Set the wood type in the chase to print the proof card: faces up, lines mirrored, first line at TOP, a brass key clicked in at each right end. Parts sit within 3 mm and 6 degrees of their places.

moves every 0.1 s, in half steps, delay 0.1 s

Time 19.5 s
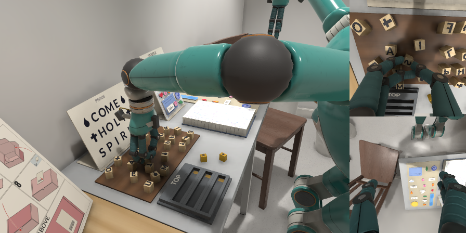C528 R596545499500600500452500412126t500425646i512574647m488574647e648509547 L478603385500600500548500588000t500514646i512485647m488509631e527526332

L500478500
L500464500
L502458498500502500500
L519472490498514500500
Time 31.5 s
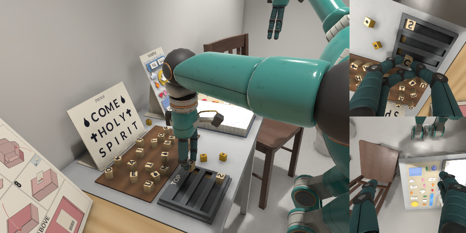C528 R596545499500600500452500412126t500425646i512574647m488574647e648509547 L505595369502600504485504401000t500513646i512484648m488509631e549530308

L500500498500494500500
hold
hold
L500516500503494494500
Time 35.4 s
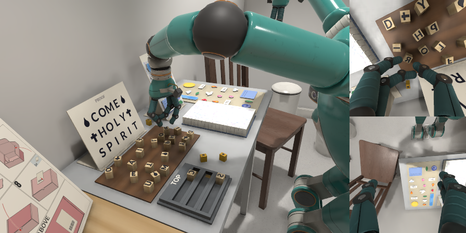C528 R596545499501600500452500412126t500425646i512574647m488574647e648509547 L488597425500600500421499439006t500519645i512481647m488511630e519518361

hold
L498512500
L494524499
L496526500
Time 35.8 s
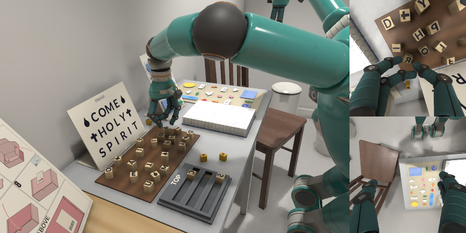C528 R596545499500600500452500412126t500425646i512574647m488574647e648509547 L488600425500600500421500439006t500519645i512481647m488511630e518519361

L498522500
hold
L500504500
L500500500
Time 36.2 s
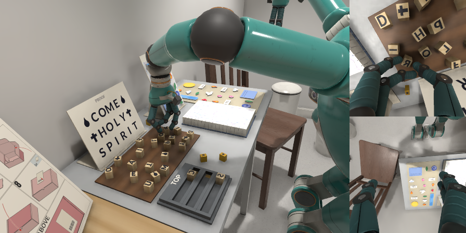C528 R596545499500600500452500412126t500425646i512574647m488574647e648509547 L488603425500600500421500439006t500519645i512481647m488511630e518521361

hold
Lt500497501i500503501
Li500504500
Lt500496501i500504500
Lt500495500i500505499
Lt500495499i500505499
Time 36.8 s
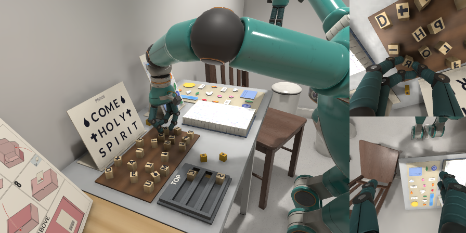C528 R596545499500600500452500412126t500425646i512574647m488574647e648509547 L488603425500600500421500439002t500516647i512485647m488510630e518521361

Li500505499
Lt500493497i500506498
Lt500491496
Lt500491496
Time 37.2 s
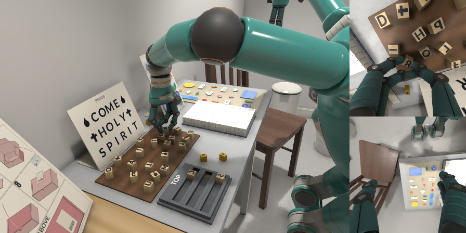C528 R596545499500600500452500412126t500425646i512574647m488574647e648509547 L488603425500600500421500439000t500515646i512486647m488510631e518521361

hold
hold
L500488500
L500476500
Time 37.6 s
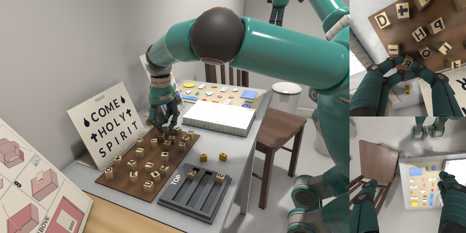C528 R596545499501600500452500412126t500425646i512574647m488574647e648509547 L488602425500600500421500439000t500514646i512485647m488509631e518520361

L500464500
L502460498498502500500
L508470483498516500500
L516488464500534500500
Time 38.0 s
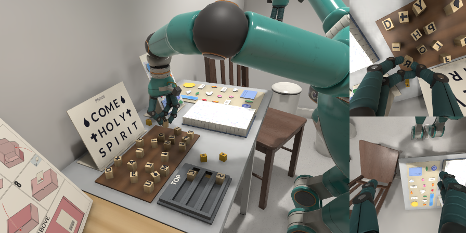C528 R596545499500600500452500412126t500425646i512574647m488574647e648509547 L488594423500600499418499443000t500514646i512485647m488509631e519518359

L525496438500554500500
L530496423500568500500e525500420
L533496417500576498500e531500417
L535498417500578498500
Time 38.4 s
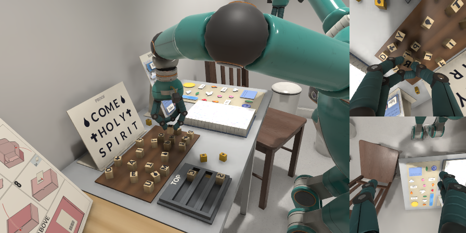C528 R596545499501600500452500412126t500425646i512574647m488574647e648509547 L495593408500600500401500488000t500514645i512485647m488509631e524518342

L535498417498576498500
L535498415498576498500
L535500415498578498500
L535500417498578500500
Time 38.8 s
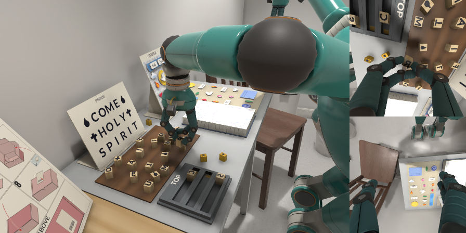C528 R596545499500600500452500412126t500425646i512574647m488574647e648509547 L503593389501600499411501545000t500514645i512485647m488509631e534522324

L535500417498578500500
L535502415498576498500
L535504415498576498500
L535504415498578500500e573538440
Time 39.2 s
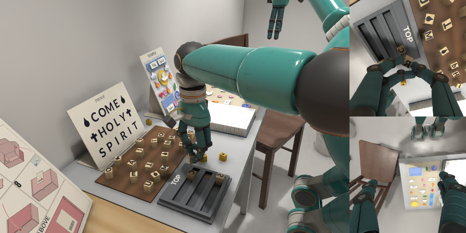C528 R596545499500600500452500412126t500425646i512574647m488574647e648509547 L511594371500600498451501587000t500514645i512485647m488509631e548528308

L537504416498578500500
L535506421498574498500
L527506439496558498500
L519504458498540500500
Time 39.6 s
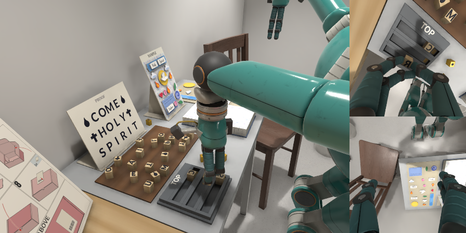C528 R596545499500600500452500412126t500425646i512574647m488574647e648509547 L518595355499600497502503600000t500514645i512485647m488509631e564536298

L508502481500520500500
L503500494
L500500500498500500500
hold
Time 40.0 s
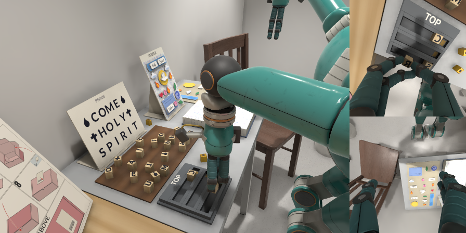C528 R596545499500600500452500412126t500425646i512574647m488574647e648509547 L519595352499600497511503599000t500514645i512485647m488509631e568537297

hold
L498504502500492504500
L497510506497488506500e498508498
L500518504498492504500e496504502
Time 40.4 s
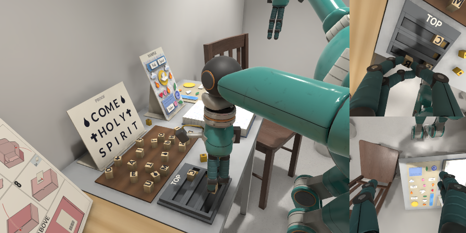C528 R596545499500600500452500412126t500425646i512574647m488574647e648509547 L519596353497600496506504600000t500514645i512485647m488509631e567538297

L498524502e498496502
L498526500e500496500
L500524500e498502502
hold
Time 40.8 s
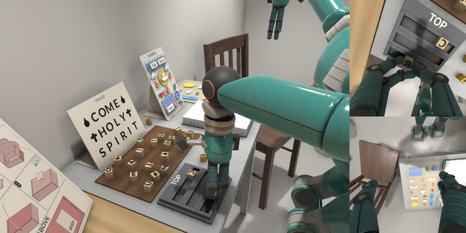C528 R596545499500600500452500412126t500425646i512574647m488574647e648509547 L519601353496600495505505600000t500514645i512485647m488509631e567537297

L500504500
hold
hold
Lt500504499i500497500
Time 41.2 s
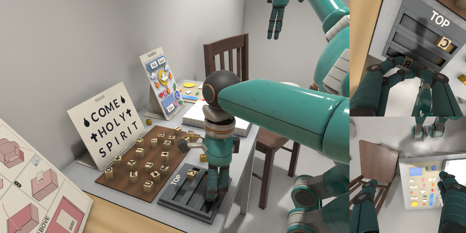C528 R596545499500600500452500412126t500425646i512574647m488574647e648509547 L519602353496600496505505600000t500514645i512485647m488509631e567538297

Lt500503499i500497499
Lt500503499
Lt500503500i500497500
hold
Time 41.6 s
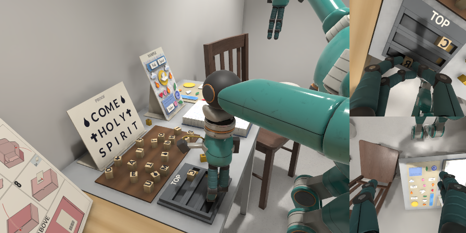C528 R596545499500600500452500412126t500425646i512574647m488574647e648509547 L519602353496600496505505600004t500518645i512482646m488511630e567538297

Lt500501501
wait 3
L500480500
L498462502500502500500
L485470510500516500500
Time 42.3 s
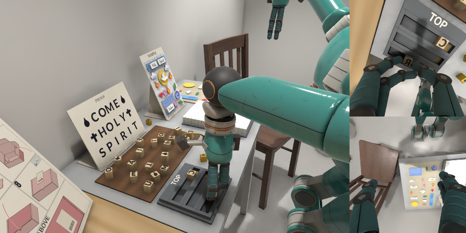C528 R596545499501600500452500412126t500425646i512574647m488574647e648509547 L519598353496600496505505600006t500519646i512481647m488511630e567537297

L468486521500536498500
L448494533502556496500
L433496541502572498500
L429498545502580498500
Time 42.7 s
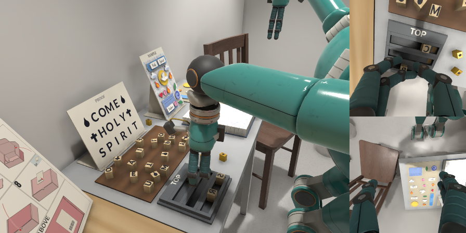C528 R596545499500600500452500412126t500425646i512574647m488574647e648509547 L508596359496600498544503590006t500519646i512481647m488511630e556532302

L429500547500580498500
L429502547500580498500
L429502545500580498500
L429504545500580498500e441474562
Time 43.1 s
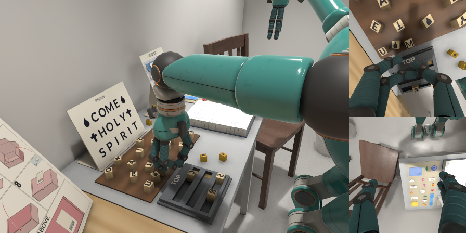C528 R596545499500600500452500412126t500425646i512574647m488574647e648509547 L492596369498600499588502548006t500519646i512481647m488511630e541527314

L431506543500578498500e445474566
L446506534500560500500
L467506523500540500500
L485502510500520500500
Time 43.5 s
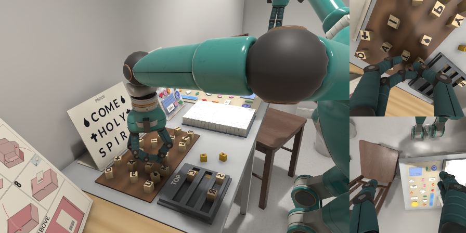C528 R596545499501600500452500412126t500425646i512574647m488574647e648509547 L480597377500600499600500504006t500519646i512481647m488511630e532523326

L496500504
hold
hold
L500512496500496502500
L502524496502494500500
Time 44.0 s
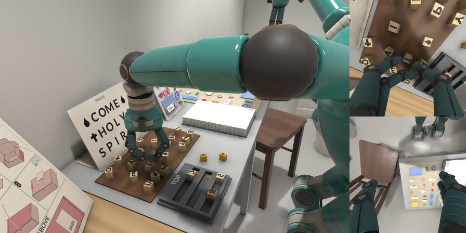C528 R596545499500600500452500412126t500425646i512574647m488574647e648509547 L480597377500600499600500502006t500519646i512481647m488511630e531523326

L502526498502496500500
L500522498500498500500
L500514500
hold
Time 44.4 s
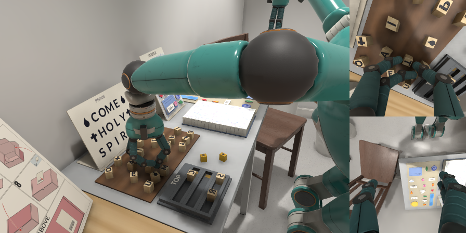C528 R596545499500600500452500412126t500425646i512574647m488574647e648509547 L480603376500600500600500505006t500519646i512481647m488511630e531524326

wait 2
Lt500496500i500504500
hold
Lt500496500i500504500
Lt500495500i500505500
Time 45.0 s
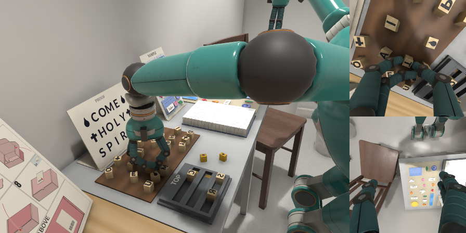C528 R596545499500600500452500412126t500425646i512574647m488574647e648509547 L480603377500600500600500505002t500517646i512484647m488510630e531524326

Li500505499
Li500505498
Lt500494498i500506498
Lt500491497
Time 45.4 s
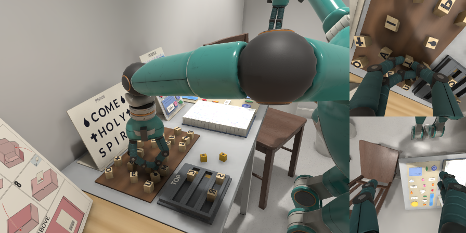C528 R596545499500600500452500412126t500425646i512574647m488574647e648509547 L480603377500600500600500505001t500516647i512486647m488510631e531524326

hold
Lt500490496
hold
hold
